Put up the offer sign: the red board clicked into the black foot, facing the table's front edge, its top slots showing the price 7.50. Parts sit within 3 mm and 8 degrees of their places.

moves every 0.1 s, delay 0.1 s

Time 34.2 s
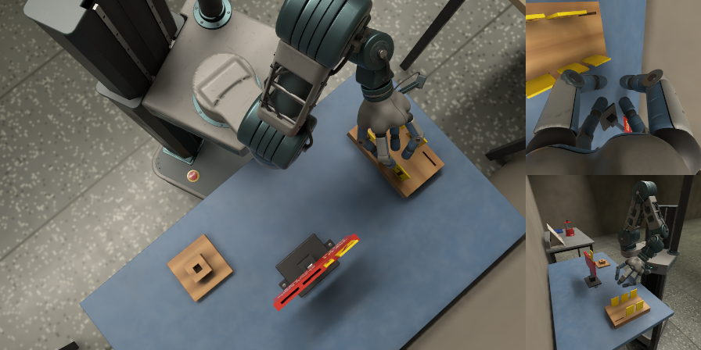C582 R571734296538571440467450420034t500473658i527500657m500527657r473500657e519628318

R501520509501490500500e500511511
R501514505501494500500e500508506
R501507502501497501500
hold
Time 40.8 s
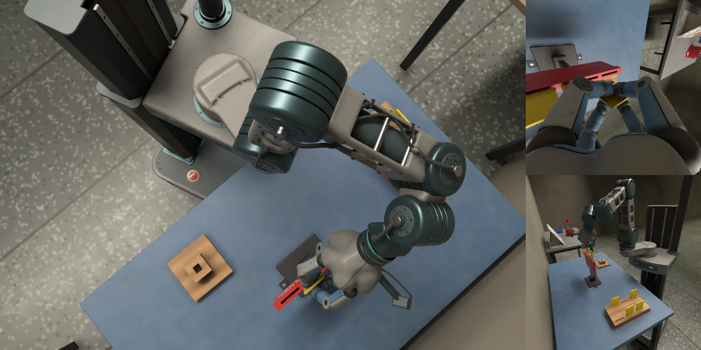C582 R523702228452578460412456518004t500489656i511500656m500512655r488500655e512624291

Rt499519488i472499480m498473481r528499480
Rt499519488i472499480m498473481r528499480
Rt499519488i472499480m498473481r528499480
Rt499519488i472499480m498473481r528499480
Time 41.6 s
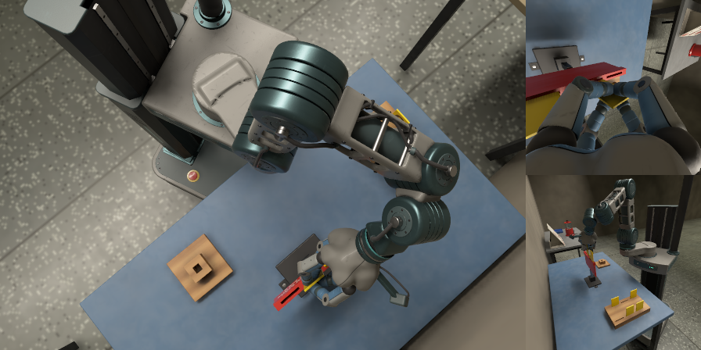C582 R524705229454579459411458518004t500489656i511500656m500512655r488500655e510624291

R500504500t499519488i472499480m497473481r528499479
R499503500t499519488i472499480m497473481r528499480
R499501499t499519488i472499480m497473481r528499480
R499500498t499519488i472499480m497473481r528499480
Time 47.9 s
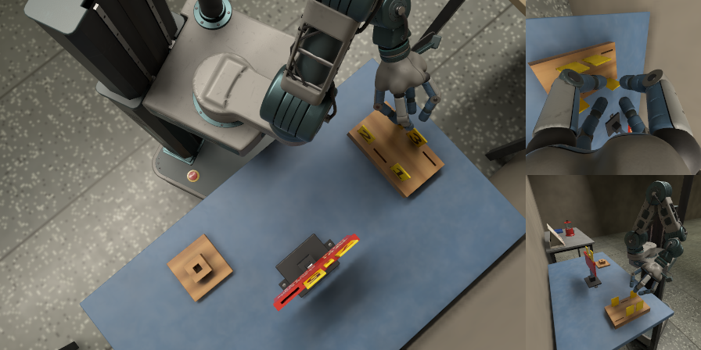C582 R582736319541570442472449419035t500473657i527500657m500527657r473500657e529632338

R504519511501493500500
R501513504501495500500
R500506501
hold
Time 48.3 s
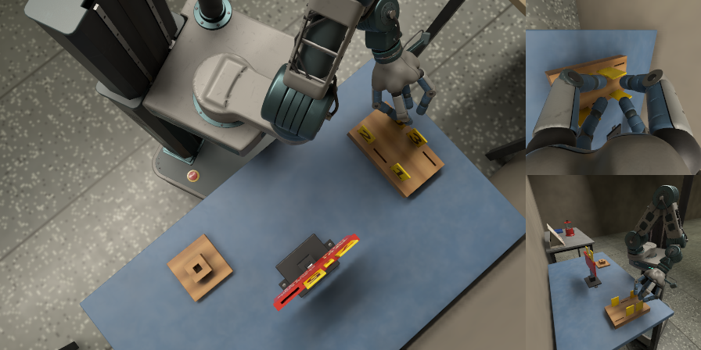C582 R583742322546570446478449417035t500473657i527500657m500527657r473500657e531634342

hold
R501508500501500500500
R501517501
R500523501
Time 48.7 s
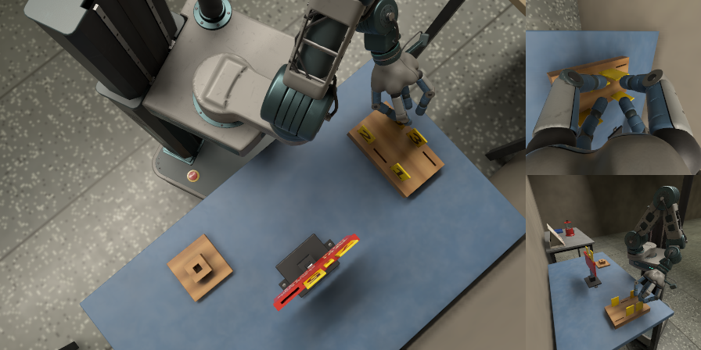C582 R583745323546571446478450416035t500473657i527500657m500527657r473500657e531635343

R500525500
R500522500
R500516500
R499509500
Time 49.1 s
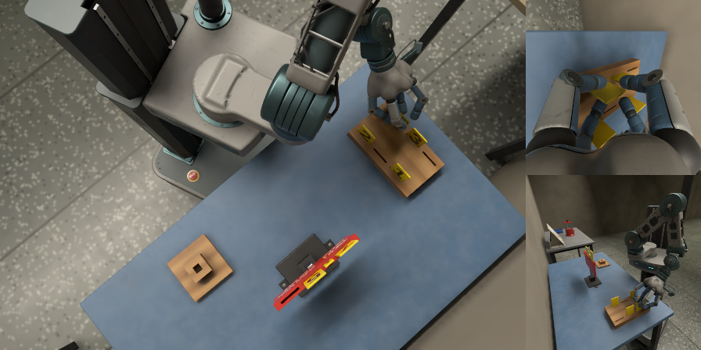C582 R583755323546571446478450416035t500473657i527500657m500527657r473500657e536643352

R499505500
R500503500
Re494504485
Re493503484
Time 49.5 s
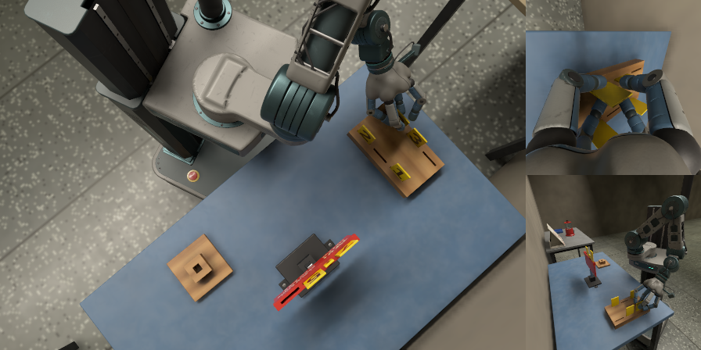C582 R583757323546571446478450416035t500473657i527500657m500527657r473500657e537645353

Re492502484
Re492502484
Re493503484
Re492503484
Re492503484
Rt500511500i488500500m500489500r511500500
hold
Rt500511500i488500500m500488500r512500500
Rt500503499i495500498m500495498r505500498
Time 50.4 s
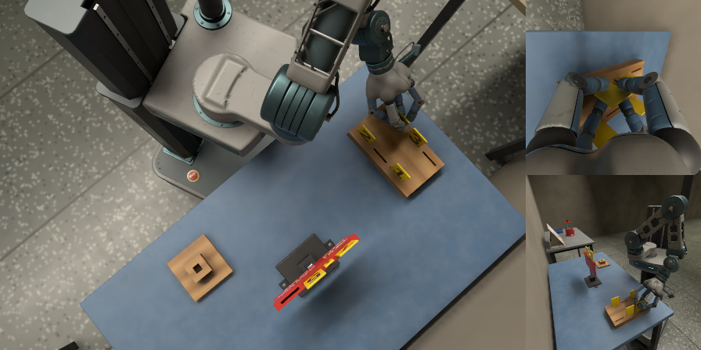C582 R583757323546571446478450416020t500481657i519500658m500520657r480500657e537645353

Rt500511494i482500490m500482490r518500490
Rt500520488i470500479m500470480r530500480
Rt500524484i463500471m500464472r536500472
Ri465500472m500466473r534500474
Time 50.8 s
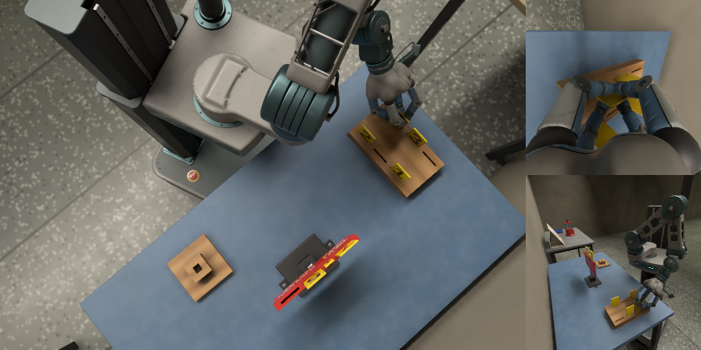C582 R583757323546571446478450416004t500488654i511500655m500512655r488500655e537645353

Rt500521486m500466474
hold
hold
hold
hold
R499500501
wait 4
Re503497503
Re506496508
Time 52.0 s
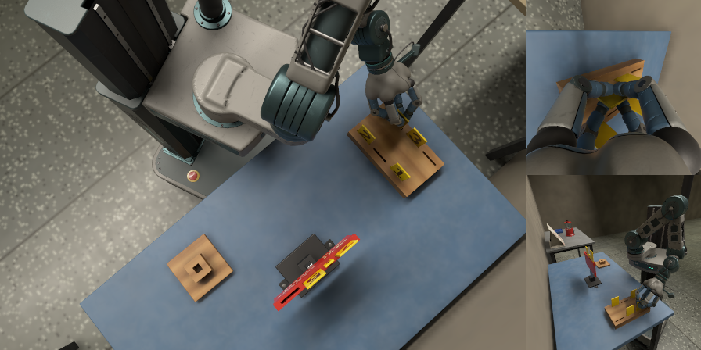C582 R583757323546571446478450416004t500488654i511500655m500512655r488500655e537645353

R500497500
R500491500
R499485500
R499483500
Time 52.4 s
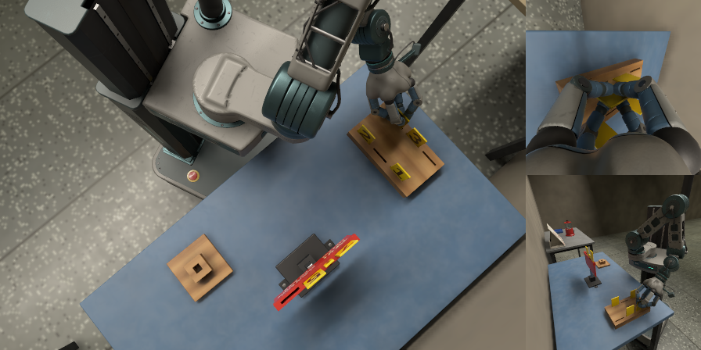C582 R583755323546571446478450416004t500488654i511500655m500512655r488500655e537643353

R500478503500503501500e496481492
R499464508500509501500
R496453508500514501500
R491451498500517501500
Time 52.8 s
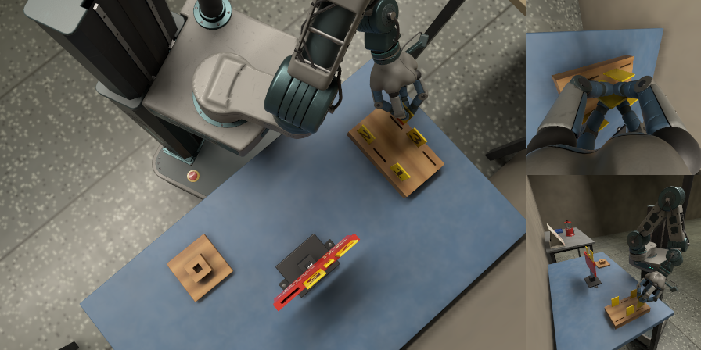C582 R583744325542571444474451417004t500488654i511500655m500512655r488500655e534634347

R488455485500519501500
R486461473500520501500
R482467463500519500500
R479472457500518500500
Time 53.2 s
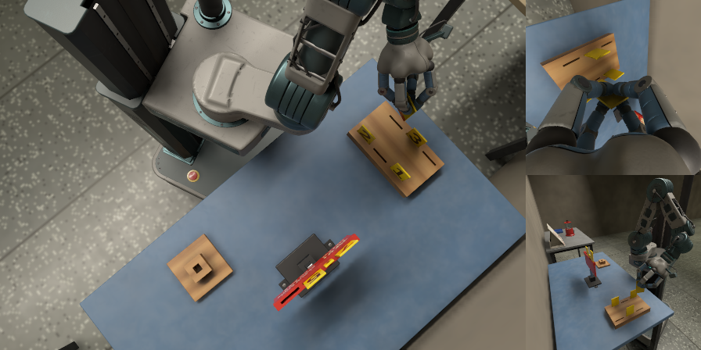C582 R578725319525573436454451426004t500488654i511500655m500512655r488500655e528627333

R477475455499517501500
R476478455499516501500
R475480455500515500500
R473480455500514500500
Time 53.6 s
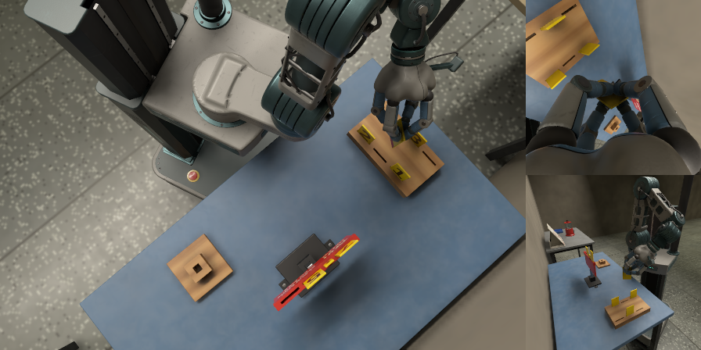C582 R568714300509574433438451439004t500488654i511500655m500512655r488500655e521624318

R472481456500513501500
R471481458500513501500
R470481458499513500500
R469482458499513500500
